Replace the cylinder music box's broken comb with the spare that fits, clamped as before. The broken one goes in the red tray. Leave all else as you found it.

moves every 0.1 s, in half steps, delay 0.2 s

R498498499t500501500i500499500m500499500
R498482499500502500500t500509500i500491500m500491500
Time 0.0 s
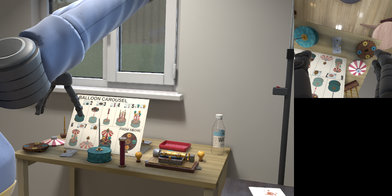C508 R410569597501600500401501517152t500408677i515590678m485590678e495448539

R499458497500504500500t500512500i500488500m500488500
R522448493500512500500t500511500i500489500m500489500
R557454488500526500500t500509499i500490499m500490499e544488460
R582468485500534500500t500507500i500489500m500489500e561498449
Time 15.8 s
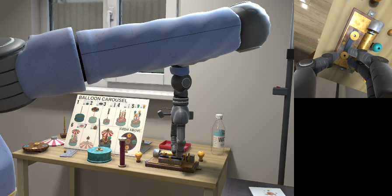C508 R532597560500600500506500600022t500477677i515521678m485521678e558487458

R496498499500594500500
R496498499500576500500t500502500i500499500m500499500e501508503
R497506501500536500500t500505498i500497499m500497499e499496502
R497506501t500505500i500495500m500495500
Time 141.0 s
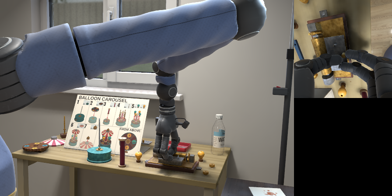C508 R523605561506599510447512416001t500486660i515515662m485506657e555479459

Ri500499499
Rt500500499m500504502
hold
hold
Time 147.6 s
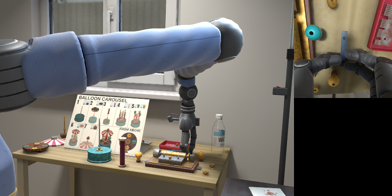C508 R545609596503600509532490594005t500485659i515513660m485513660e549494483

R498472499e497488501
R496446495e498472492
R486434471503500499500
R475440444
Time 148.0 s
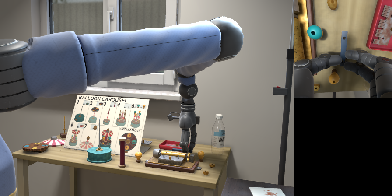C508 R545606596503600509532490594005t500485659i515513660m485513660e549492483

R468460423503500499500
R460480413e530500424
R458494409500502500500e527502424
R462498414502502501500e524506429
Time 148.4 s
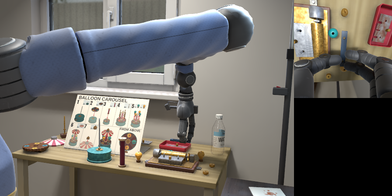C508 R540595585504599512532488594005t500485659i515513660m485513660e554487470

R467504427502500501500
R473510441500500500500
R483518464500500500500
R492522487
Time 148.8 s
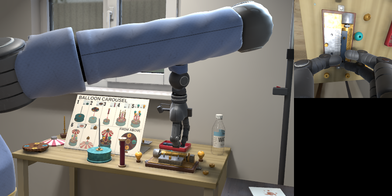C508 R532595567505599514533485593005t500485659i515513660m485513660e559487454

R495514497
hold
hold
R498496499
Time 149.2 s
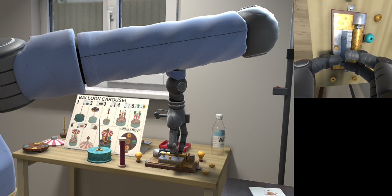C508 R530599562505599514533485593005t500485659i515513660m485513660e560490451

R498498499
R498502499
R498506499
R498508499
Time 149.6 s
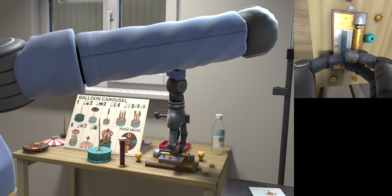C508 R530599562505599514533485593005t500485659i515513660m485513660e560490451

R498508499501498498500
R497506498
R498506499500500500500
R497508501
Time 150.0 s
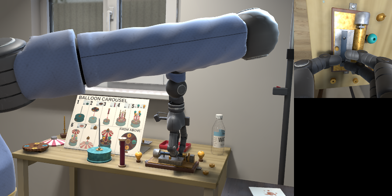C508 R530602562505599514532485593005t500485659i515513660m485513660e560491451

R497508501e499504504
R498506499e500500500
R498502499
hold
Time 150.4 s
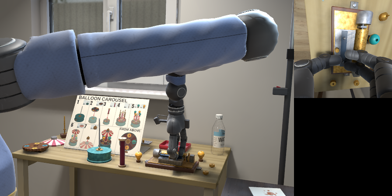C508 R530604562505599514533485593005t500485659i515513660m485513660e560492451

hold
Rt500506496i500496498m500495498
Rt500502499i500499499m500499499
Rt500499500i500501500m500501500
Rt500497500i500503500m500503500
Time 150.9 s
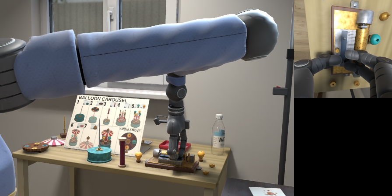C508 R530605562505599514533485593005t500485659i515513660m485513660e560492451

Ri500503500m500503500
Rt500497500i500502500
hold
hold
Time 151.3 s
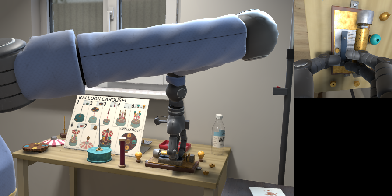C508 R530605562505599514533485593009t500483659i515515660m485515660e560492451

R498492499
R498482499
R497468498t500501500
R496458499
R497452501
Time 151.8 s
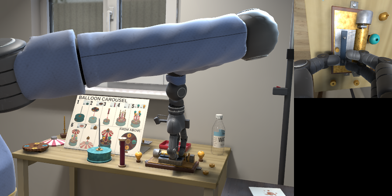C508 R530603562505599514533485593012t500482659i515516660m485516660e560491451

R497456501
R498466499
R498480499
hold
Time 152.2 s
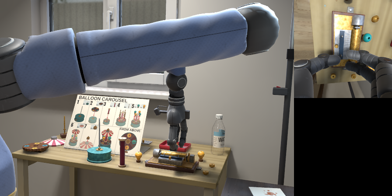C508 R530594562505599514533485593011t500483659i515516660m485516660e560488450

hold
Rt500499501i500501501
Rt500490509i500510509m500510509
Rt500466520i500534520m500534519
Rt500441519i500555519m500555519
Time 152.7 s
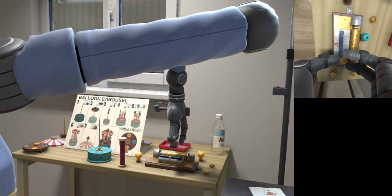C508 R530592562505599514533485593012t500482660i515516661m485516661e560487449

Rt500442510i500562509m500562509
Rt500457499
Rt500478495i500524496m500524496
hold
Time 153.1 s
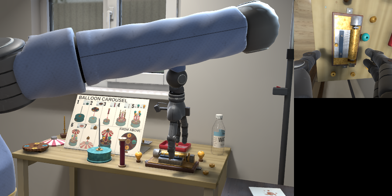C508 R530592562505599514533485593131t500423681i515576681m485576681e560487449

hold
R503494495500486500500t500504500i500496500m500496500e501498491
R510492492498472499500t500512500i500488500m500488500
R513492492498464499500t500512500m500488500
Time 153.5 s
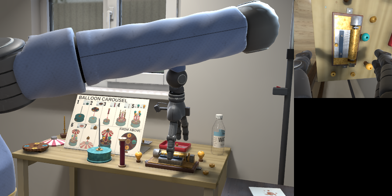C508 R530592562505599514531485594152t500409677i515590678m485590678e560487449

R512494493500462500500t500510499i500490499m500490499
R512496493500462500500t500507499i500490499m500490499
R512496493498460499500t500506500i500489500m500489500e501498491
R512496493498460499500t500506500i500488500m500488500e499496497
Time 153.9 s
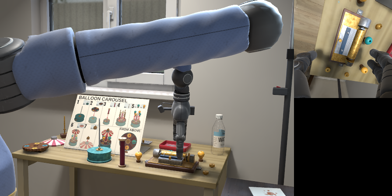C508 R533592560501599514504486599131t500423677i515576678m485576678e560487446

R510496492498462499500t500506500i500488500m500487500e501498496
R511498491498462499500t500507500i500488500m500488500
R513496492498460499500t500508500i500488500m500488500
R512496493498460499500t500508500i500488500m500488500
